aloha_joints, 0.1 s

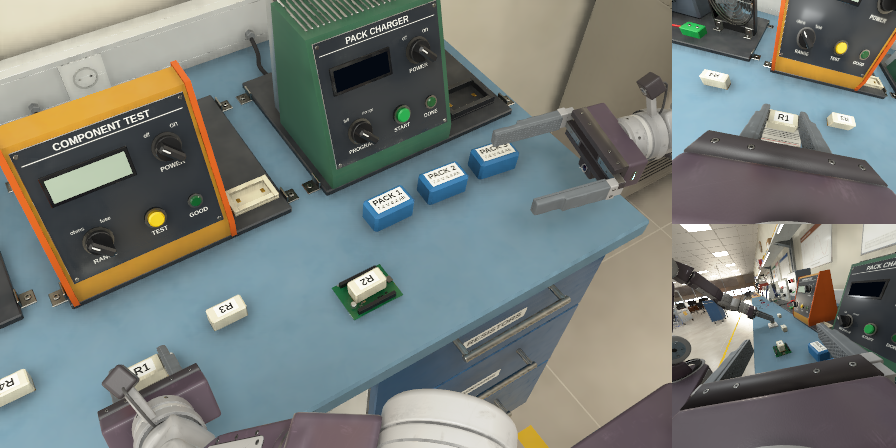R joints 31 29 107 75 99 40, 440 -127 151, 25 97 -7, 97 -25 4, 110. L joints 46 14 123 92 36 57, 480 400 51, 82 -1 -58, -1 -100 0, 49. Torso joints 427. Camera 48 388 793, 53 -32 -78, -51 -86 0
[0.805, 0.244, 2.147, 1.602, 0.636, 0.988, 0.44, 0.549, 0.511, 1.859, 1.306, 1.724, 0.702, 1.00, 0.427]

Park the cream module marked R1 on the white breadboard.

[0.815, 0.272, 2.163, 1.652, 0.643, 0.917, 0.35, 0.549, 0.512, 1.859, 1.306, 1.724, 0.702, 1.00, 0.427]
